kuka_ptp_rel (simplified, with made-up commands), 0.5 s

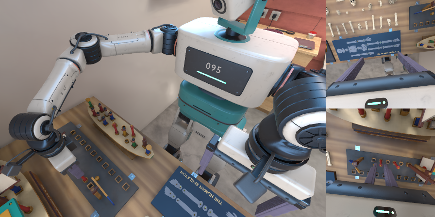R joints 94 30 -104 67 -81 80 36, 577 -224 96, -1 0 -100, -1 -100 0, 26. L joints 106 48 -82 117 -71 103 -108, 371 190 266, 0 0 -100, 0 -100 0, 128. Torso joints 331. Base. Camera 560 134 644, -55 -42 -72, -63 78 3

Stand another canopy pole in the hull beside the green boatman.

R: PTP_REL {A1 -3.37, A2 -0.28, A3 -0.91, A4 -0.17, A5 -2.10, A6 -3.94, A7 0.57}
